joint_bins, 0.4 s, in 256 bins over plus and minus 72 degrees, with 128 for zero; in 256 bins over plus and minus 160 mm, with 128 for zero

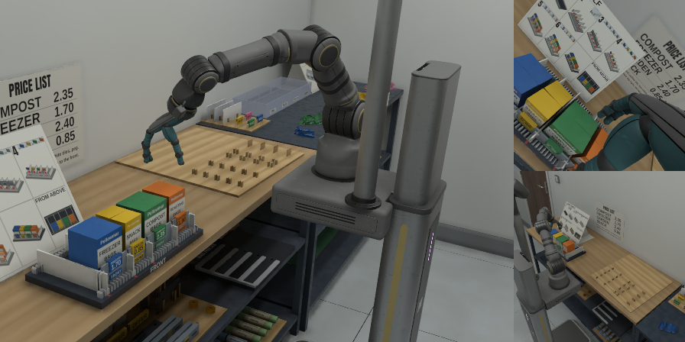R joints -84 34 -26 73 -13 63 68, 323 455 258, -14 1 -99, 99 1 -14, 75, tips 13 -5 104, 18 83 105, 3 83 105. Torso joints 578. Base. Camera -425 1555 757, 40 -84 -36, -89 -45 6

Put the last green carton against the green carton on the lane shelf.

126 126 128 128 127 130 130 236 128 128 128 128 128 128 128 128 128 128 128 128 128
